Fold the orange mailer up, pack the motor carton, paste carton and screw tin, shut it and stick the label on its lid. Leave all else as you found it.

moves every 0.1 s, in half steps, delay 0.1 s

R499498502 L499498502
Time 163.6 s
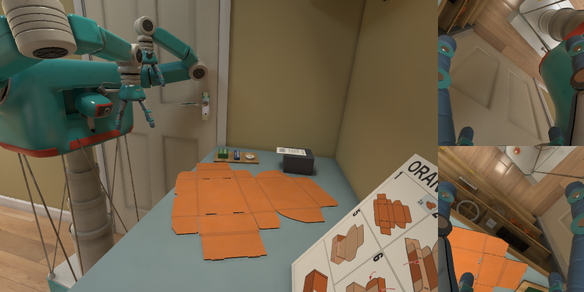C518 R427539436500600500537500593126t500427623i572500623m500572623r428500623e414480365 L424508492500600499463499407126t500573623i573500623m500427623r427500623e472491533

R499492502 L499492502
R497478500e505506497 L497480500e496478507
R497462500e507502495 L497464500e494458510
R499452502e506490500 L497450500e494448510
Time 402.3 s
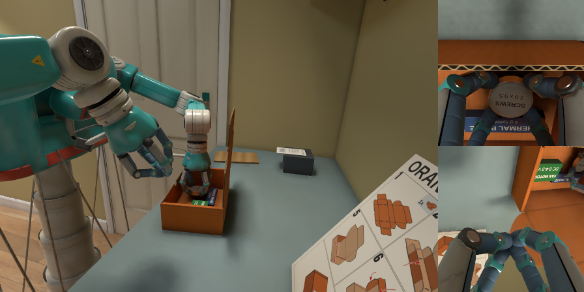C518 R474541341544585529560447560000t500494619i507500622m500504621r492500621e410509267 L484585403499600500438500578038t500525623i525500623m500473622r473500622e468529474

Rt500497502i498500499m500498499r500500501
Rt500496502i499500500m500499500r499500501
hold
Rt500499501m500498499
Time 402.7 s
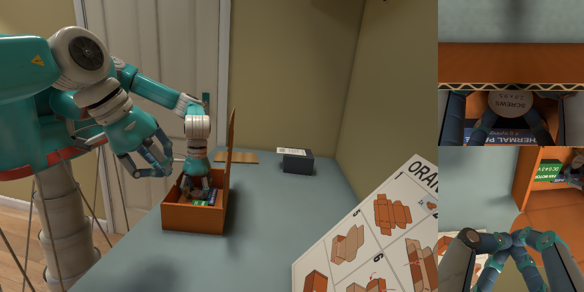C518 R474541341544585529560447560000t500492619i509500622m500505621r491500622e410509267 L484588404500600500438500578038t500525623i525500623m500473622r474500622e467531474

Rt500506497i488500492m500489492r511500493
Rt500513493i480500485m500481485r519500486
Rt500513492i480500484m500480484r520500485
Rt500507496i486500490m500487490r513500491
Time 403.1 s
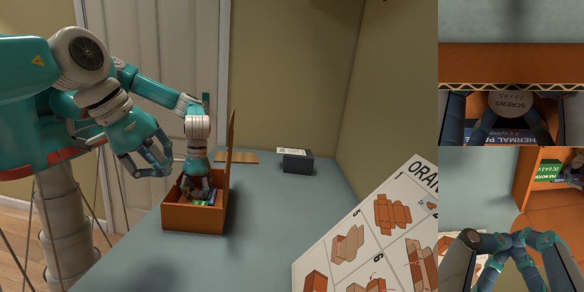C518 R474541341544585529560447560000t500494619i507500621m500504620r493500620e410509267 L484588404500600500438500578038t500525623i525500623m500473622r474500622e467531474

Rt500500501i496500498m500496498r503500499
Rt500497501i499500500m500500501r499500501
Rt500498501i499500500 Lt500490496i485500494m500515495r514500495
Rr501500500 Lt500497499i495500499m500505499r505500499
Rt500502499i494500496m500495496r505500497 Lt500501500i501500500m500499500r499500500
Rt500509496i485500490m500486490r514500491 Lt500502500i502500500m500498500r498500500
Rt500513492i479500484m500480484r520500485 Lt500503500i503500500m500497500r497500500
Rt500510494i484500488m500485489r516500489 Lt500504500i504500500m500496500r496500500
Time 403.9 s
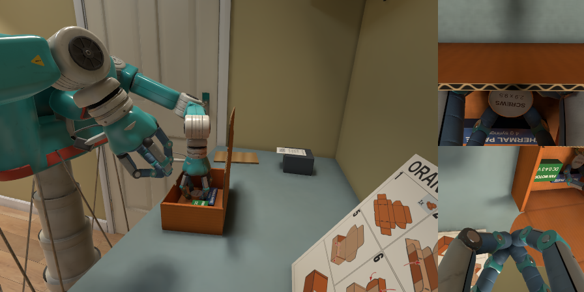C518 R474541341544585530560447560000t500494620i508500621m500504620r492500621e410509267 L484587404500600500438500578042t500527623i527500623m500472622r472500622e467531474

Rt500502499i493500496m500494497r506500497 Lt500506500i506500500m500494500r494500500
Rt500498502i499500501m500500501r499500502 Lt500506500i507500500m500493501r493500501
Rt500498501r500500501 Lt500506500i507500500m500493501r493500501
Lm500494501r493500501
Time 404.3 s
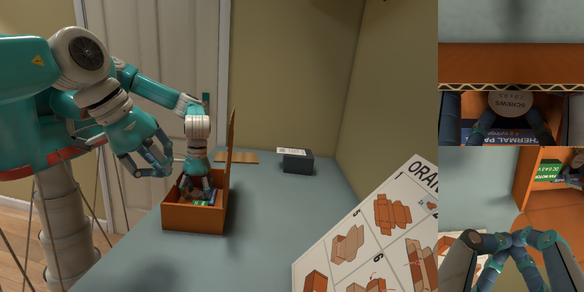C518 R474541341544585530560447560000t500493621i509500622m500505621r491500622e410509267 L484588404500600500438500578052t500533623i532500623m500468622r468500622e467531474

Lt500500501i501500500m500494501
Rt500506497i489500493m500490494r510500494 Lt500498500i499500500r494500501
Rt500512493i481500486m500482487r518500487 Li498500500r495500502
Rt500513492i479500484m500480485r520500485 L500500500i497500500m500501501r501500501
Rt500506496i488500492m500489492r511500493 L500494500t500493498i490500498m500511498r510500498
Rt500498501i498500500m500499500r500500501 L497462500t500487496i483500495m500519495r518500495
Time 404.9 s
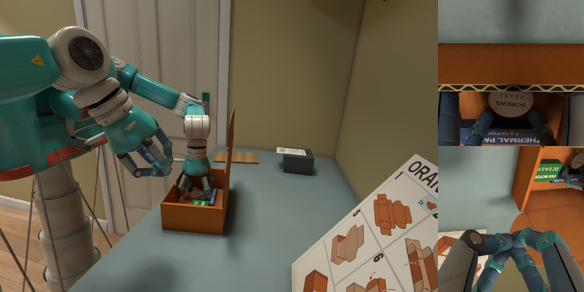C518 R474541341545585529560447560000t500495620i507500621m500504620r493500620e410509267 L484587403500600500438500578055t500533623i533500623m500465623r465500623e467531474

Ri499500500m500499500 L496426502t500487496i482500494m500520494r519500494
Rt500498501m500499500 L493408502t500505502i506500502m500494502r495500502
L493408505e516452506
Rt500503499i493500497m500495497r506500497 L496414520
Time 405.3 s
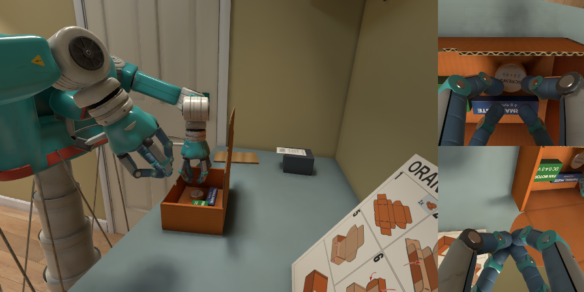C518 R474541341544585530560447560000t500492621i509500622m500506621r490500622e410509267 L483572404500600499438500578035t500526621i522500620m500477621r477500620e470525475

Rt500509495i485500490m500486491r514500491 L498426538
Rt500513491i479500483m500480484r520500484 L505452565i503500500
Rt500506496i487500491m500488492r512500492 L512476587t500501500
Rt500499500i498500499m500499499r501500500 L514490597
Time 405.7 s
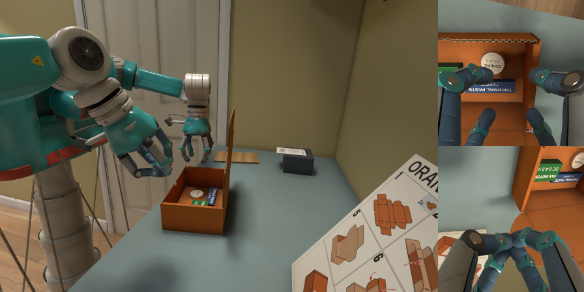C518 R474541341544585530560447560000t500495620i507500621m500504620r493500620e410509267 L484559414500600499438500578052t500533623i532500623m500467623r468500623e471517483

Rt500498501i499500500m500500501r500500501 L515492598
Rm500499500 L518492592487500502500
L520490586473500503500
Rt500503499i493500497m500494497r506500497 L521490579466500502500
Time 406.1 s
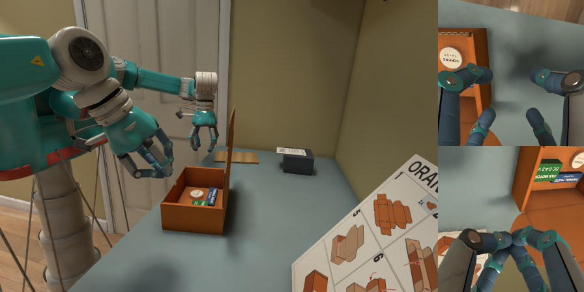C518 R474541341544585530560447560000t500492621i509500622m500506621r490500622e410509267 L489558435499600492438505578053t500533623i533500623m500467623r467500623e465515503

Rt500509495i485500490m500486490r514500490 L520490568469500502500
Rt500513491i479500484m500480484r520500484 L511494539480500501500
Rt500506496i487500491m500489492r511500492 L504496511
Rt500499501i498500500m500499500r501500501
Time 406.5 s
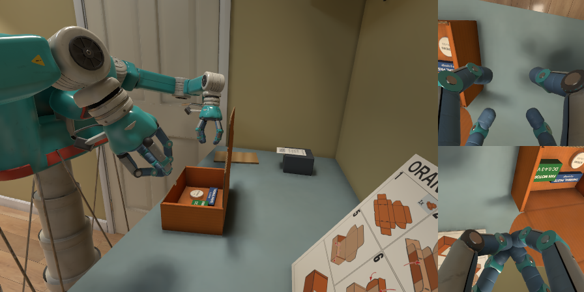C518 R474541341544585530560447560000t500495619i507500621m500504620r493500620e410509267 L492556446497596474438519576053t500533623i533500623m500467623r467500623e455515520

Rt500498501i499500500r500500501
hold
Rm500498499
Rt500503499i493500497m500494497r506500497 L497500500
Rt500509495i485500490m500486491r514500491
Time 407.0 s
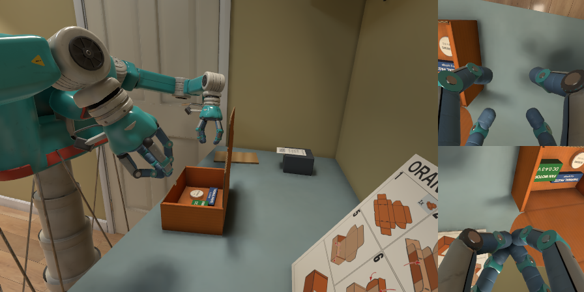C518 R474541341544585529560447560000t500492621i509500622m500505621r490500622e410509267 L492556446497597474438519576053t500533623i533500623m500467623r467500623e455515520

Rt500513492i479500484m500480485r520500485
Rt500506496i487500491m500489492r512500492
Rt500499500i498500499m500499499r501500500
Rt500498501i499500500m500499500r500500501
Rm500499500
R497494500i497500499 L497494500
R497484500t500502499i494500497m500495498r505500497e499492502 L497484500e498490499
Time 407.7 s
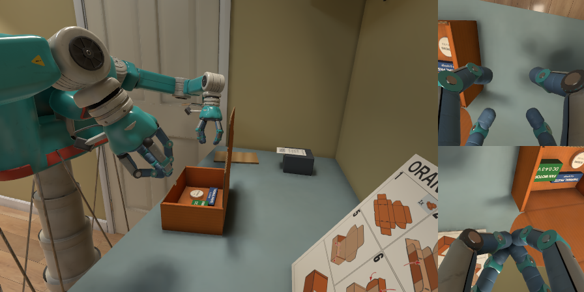C518 R474541341544585529560447560000t500492621i509500622m500505621r490500622e410509267 L492557446497597474438519576053t500533623i533500623m500467623r467500623e454515520

R499468502t500508495i485500491m500487491r514500491e499480502 L500468500e498478496
R498454499t500513491i478500484m500480484r521500484e497468503 L500454500e498466496
R498446499t500507496i486500491m500488492r513500492e500462503 L497446500e500462497
R499448502t500500501i497500498m500498499r502500499e500464503 L497448500e500464497
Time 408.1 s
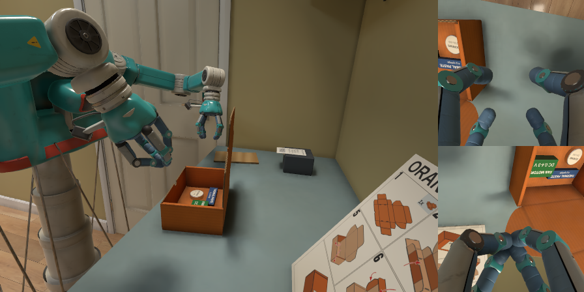C518 R474535341544585529560447560000t500494620i508500621m500504620r492500621e410505267 L492550446497597474438519576053t500533623i533500623m500467623r467500623e454511520

R499450502t500498501i499500500m500500501r500500501e500464503 L498450499e500464497
R499454502m500499500e499464502 L499454502e500464497
R497458500i497500499e499466502 L499460502e498466499
R497460500t500502499i495500497m500496498r504500498e499466502 L499460502e498468499
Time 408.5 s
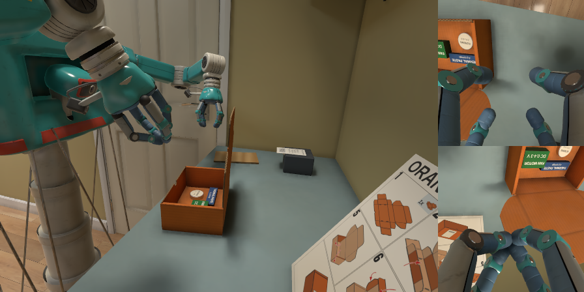C518 R474524341544585530560447560000t500492621i509500622m500505621r490500622e410496268 L492540446497597474438519576053t500533623i533500623m500467623r467500623e454502519

R499462502t500508496i486500491m500488492r513500492e499470502 L500462500e500470497
R500472500t500514492i478500484m500480485r521500485e496476502 L498470499e497474497
R498486499t500509495i484500490m500486490r515500490
Rt500501499i494500497m500495497r504500497
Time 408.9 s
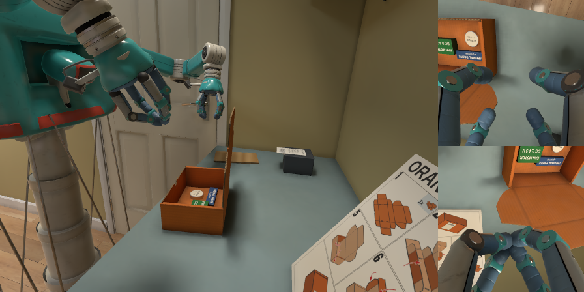C518 R474517341544585530560447560000t500494620i508500621m500504620r492500621e410489268 L492532446497597474438518576053t500533623i533500623m500467623r467500623e454496519

Rt500498501i499500500m500499500r500500501
Rm500499500
hold
Ri497500499r502500499
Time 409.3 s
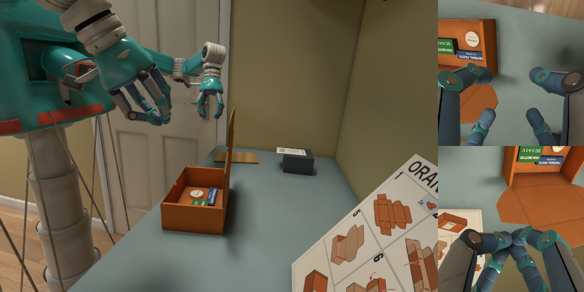C518 R474516341544585529560447560000t500492621i509500622m500505621r490500623e410489268 L492532446497597474438518576053t500533623i533500623m500467623r467500623e454496519

Rt500507496i488500492m500489493r511500492
Rt500512492i480500485m500481486r519500485
Rt500512492i479500485m500481485r519500485
Rt500505497i490500494m500491494r509500495
Rt500498501i499500500m500499500r500500501
R502496507 L502498501499500502500t500495500i496500500m500505500r504500500
R513486537493504502500m500499500 L511508499490500502500r505500500
R526474568483508504500i497500499 L522518496482500500500t500495500i495500500m500506500
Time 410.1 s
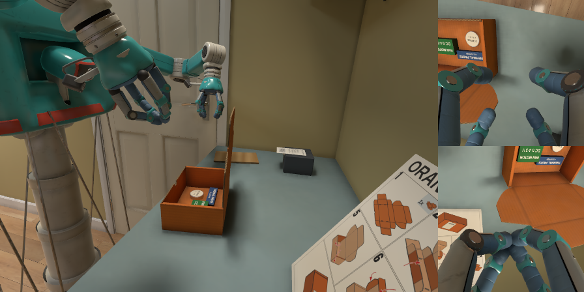C518 R474516341544585530560447560000t500492621i509500622m500505621r491500622e410489268 L492532446497596474437518576052t500532623i533500623m500468623r468500623e454496519

R536470584479510506500t500503499i493500497m500494497r506500497 L528522495477498502500t500495500i496500500m500506500r505500500
R537472585479510506500t500509495i484500490m500486490r514500490 L528522495477500502500t500495500i496500500m500506500r505500500
R539480577483508504500t500513491i478500483m500480484r521500484 L527522494476500500500t500495500i496500500m500506500r505500500
R543488569486508504500t500507496i487500491m500488492r512500492 L527522494476500500500t500495500i496500500m500506500r505500500
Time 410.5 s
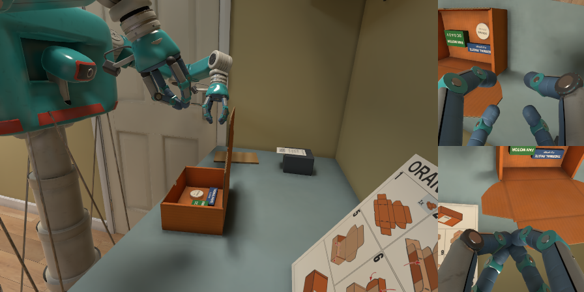C518 R482511358542590515566459562000t500493621i508500622m500504621r491500621e431484286 L498537445495591460437529572038t500526623i527500623m500474623r474500623e452501519

R550498562488506505500t500499500i497500499m500499499r501500500 L527522494479500500500t500495500i496500500m500506500r505500500
R554504557489504506500t500498501i499500500m500500501r500500501 L527522494479500500500t500495500i496500500m500506500r505500500
R553506552490504505500m500499500 L527522494477498502500t500495500i496500500m500506500r505500500
R552506550492504503500 L527522494476498500500t500495500i496500500m500506500r505500500
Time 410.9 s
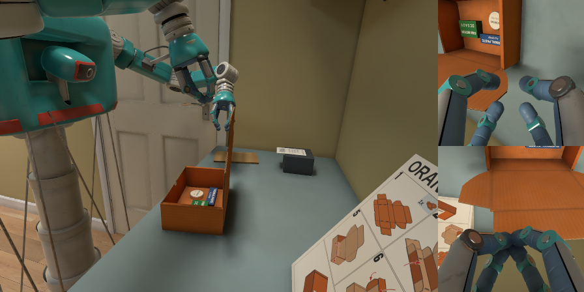C518 R493511371538592504571468563000t500493621i509500622m500505621r491500622e443480306 L504543443495583444437540566025t500520623i523500623m500481624r479500623e450507517

R553506552492502503500t500503499i493500497m500494497r506500497 L527522494476500500500t500495500i495500500m500506499r505500500
R549506548492502503500t500509495i484500490m500486490r515500490 L525520495479500500500t500495500i495500500m500506499r505500500
R529502531496502502500t500514491i478500483m500480484r521500484 L515510495487500499500t500495500i495500500m500506500r505500500
Rt500507496i487500491m500488492r512500492 Lt500495500i495500500m500505500r506500500
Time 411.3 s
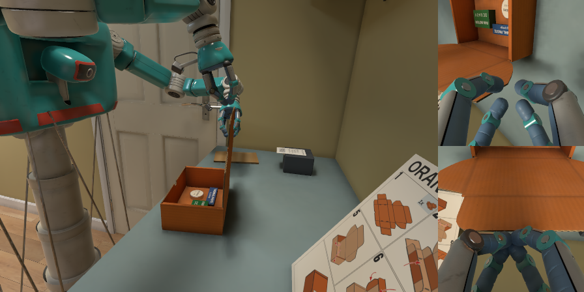C518 R505513382534594497574475563000t500493621i508500622m500504621r491500621e448476324 L511548441494572431436551558013t500514623i518500623m500487623r484500623e450513513

Rt500499500i497500499m500499500r501500500 Lt500495500i495500500m500505500r506500500
R497498497t500498501i499500500r500500501 L497498500t500495500i495500500m500506500r506500500
Rm500499500 Lt500495500i495500500m500506500r506500500
Rr502500499 L499498502t500495500i495500500r506500500
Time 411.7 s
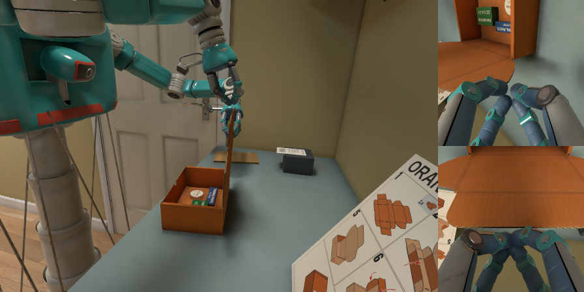C518 R506513383534594497574475563000t500493621i509500622m500505621r491500622e448476326 L511548441494571430436552557002t500508623i513500623m500493624r490500624e450513512

Rt500503498i493500496m500495497r506500496 Li495500500r507500499
Rt500509494i484500489m500486490r515500490 L499494502i494500499
Rt500514491i478500483m500480484r521500484 Li493500499
Rt500507496i487500492m500488492r512500493 Lt500496498i496500498m500505497r508500496
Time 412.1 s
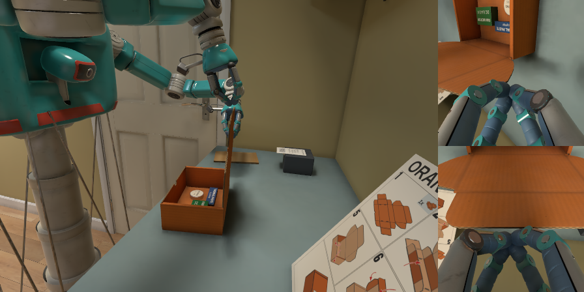C518 R506514383534594497574475563000t500493620i508500622m500504620r491500621e448476326 L511548441494571430436552557000t500506625i510500624m500494625r491500626e450513512

Rt500499501i497500499m500498500r501500500 Lt500494497i494500497m500508496r510500495
Rt500498501i498500500m500500501r500500501 Lm500507496
Rm500499500 Li494500497m500508496
hold
Rt500502499i495500497m500496498r504500498
Rt500508496i486500491m500488492r513500492
Rt500514492i478500484m500480485r521500485 Lm500507496
Rt500510494i483500488m500485489r516500489 Lt500495497r509500495
Rt500502499i493500497m500494497r505500497
Rt500498501i498500500m500499500r500500501 Li494500497
